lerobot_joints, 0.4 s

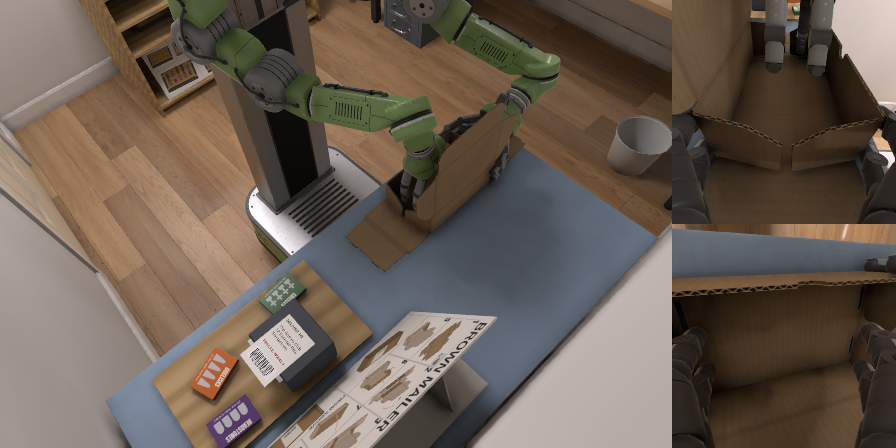R joints -16 -7 62 49 57 -119 -32, 515 2 55, 3 30 -95, -2 95 30, 126, tips 18 -74 147, 18 74 147, -18 73 147, -18 -74 147. L joints 19 8 45 19 106 -123 19, 521 117 32, 2 -93 -37, -100 -2 -1, 126, tips 18 77 141, 18 -72 146, -18 -70 147, -18 75 145. Torso joints 725. Base. Camera 903 -532 939, -44 29 -85, 67 74 -9
{"right_j1.pos": -16.2, "right_j2.pos": -7.4, "right_j3.pos": 62.4, "right_j4.pos": 48.6, "right_j5.pos": 56.6, "right_j6.pos": -118.6, "right_j7.pos": -31.6, "right_grip.pos": 100, "right_thumb_x.pos": 18.2, "right_thumb_y.pos": -74.5, "right_thumb_z.pos": 146.5, "right_index_x.pos": 18.4, "right_index_y.pos": 73.5, "right_index_z.pos": 146.9, "right_middle_x.pos": -18.4, "right_middle_y.pos": 73.3, "right_middle_z.pos": 146.7, "right_ring_x.pos": -18.4, "right_ring_y.pos": -73.8, "right_ring_z.pos": 146.6, "left_j1.pos": 19.3, "left_j2.pos": 8.4, "left_j3.pos": 45.3, "left_j4.pos": 18.6, "left_j5.pos": 106.0, "left_j6.pos": -123.0, "left_j7.pos": 18.8, "left_grip.pos": 100, "left_thumb_x.pos": 18.4, "left_thumb_y.pos": 77.5, "left_thumb_z.pos": 140.8, "left_index_x.pos": 18.4, "left_index_y.pos": -71.9, "left_index_z.pos": 145.8, "left_middle_x.pos": -18.4, "left_middle_y.pos": -70.4, "left_middle_z.pos": 146.7, "left_ring_x.pos": -18.4, "left_ring_y.pos": 75.4, "left_ring_z.pos": 144.6, "t1.pos": 725.1, "forward.pos": 0.0, "left.pos": 0.0, "turn_left.pos": 0.0}

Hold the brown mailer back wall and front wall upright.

{"right_j1.pos": -17.1, "right_j2.pos": -7.3, "right_j3.pos": 66.8, "right_j4.pos": 47.3, "right_j5.pos": 57.5, "right_j6.pos": -124.3, "right_j7.pos": -27.2, "right_grip.pos": 84, "right_thumb_x.pos": 18.2, "right_thumb_y.pos": -59.6, "right_thumb_z.pos": 146.9, "right_index_x.pos": 18.4, "right_index_y.pos": 59.9, "right_index_z.pos": 147.0, "right_middle_x.pos": -18.4, "right_middle_y.pos": 59.7, "right_middle_z.pos": 146.9, "right_ring_x.pos": -18.4, "right_ring_y.pos": -60.1, "right_ring_z.pos": 146.8, "left_j1.pos": 19.1, "left_j2.pos": 8.9, "left_j3.pos": 44.5, "left_j4.pos": 18.3, "left_j5.pos": 105.8, "left_j6.pos": -122.9, "left_j7.pos": 18.5, "left_grip.pos": 94, "left_thumb_x.pos": 18.4, "left_thumb_y.pos": 78.1, "left_thumb_z.pos": 140.4, "left_index_x.pos": 18.4, "left_index_y.pos": -67.3, "left_index_z.pos": 147.3, "left_middle_x.pos": -18.4, "left_middle_y.pos": -43.2, "left_middle_z.pos": 151.8, "left_ring_x.pos": -18.4, "left_ring_y.pos": 44.4, "left_ring_z.pos": 151.3, "t1.pos": 724.8, "forward.pos": 0.2, "left.pos": 0.0, "turn_left.pos": 0.0}
